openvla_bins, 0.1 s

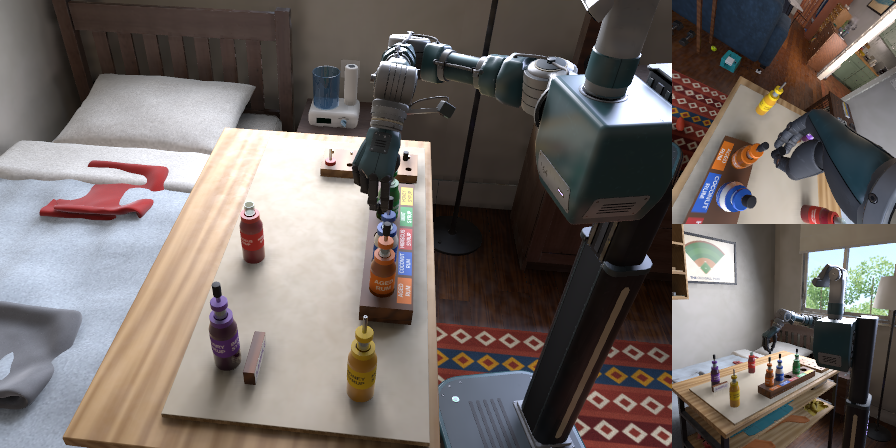R 88 -42 1104, -1 78 63, -32 60 -74, 6, tips 15 36 124, 24 57 126, 6 57 125, -10 43 56, -22 42 51. Base. Camera 934, 2 -78 -63

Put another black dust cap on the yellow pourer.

125 139 113 128 128 128 0 128 128 128 128 128 128 128 128 128 128 128 128 128 128 128 128 128 128
